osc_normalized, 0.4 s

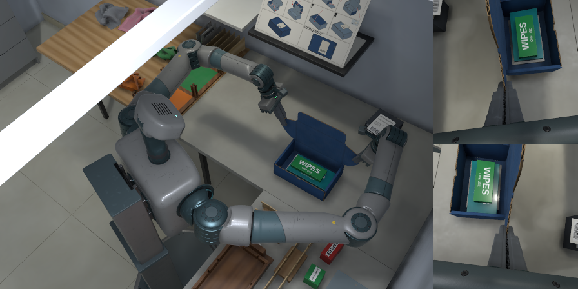R 718 -257 173, -1 39 -92, 97 22 8, 2. L 621 53 174, 21 -33 -92, -93 -35 -8, 2. Base. Camera -160 -777 1598, 28 52 -81, 81 -57 -8

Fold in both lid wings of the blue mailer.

[-0.095, -0.003, -0.007, 0.029, 0.018, -0.431, 1.00, -0.077, -0.056, -0.006, -0.023, -0.007, 0.437, 0.99, 0.000, 0.000, 0.000]
